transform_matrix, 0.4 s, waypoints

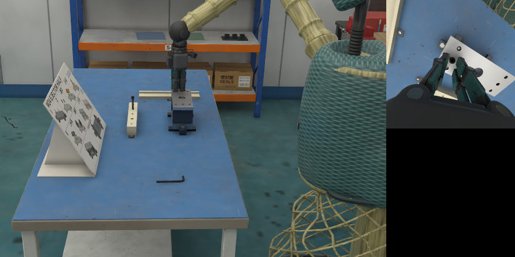R 686 -304 136, 0 0 -100, -44 90 0, 20. Base. Camera 320 1801 922, 13 -90 -42, -99 -16 3
matrix: -0.896 -0.445 0.001 0.686 -0.445 0.896 -0.001 -0.304 0.000 -0.001 -1.000 0.136; gripper: 0.020
base: 0.000 0.000 0.000

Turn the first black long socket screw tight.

matrix: -0.202 -0.979 -0.003 0.677 -0.979 0.202 0.000 -0.295 0.001 0.003 -1.000 0.136
base: 0.000 0.000 -0.001
